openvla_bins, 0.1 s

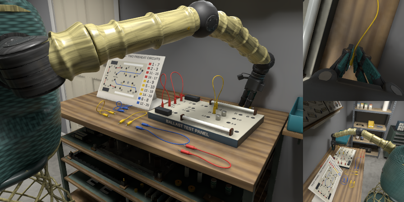R 477 14 1171, -19 86 47, 62 -27 73, 11. Base. Camera 441, -2 -95 -33

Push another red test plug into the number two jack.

129 130 128 128 128 128 1 128 128 128
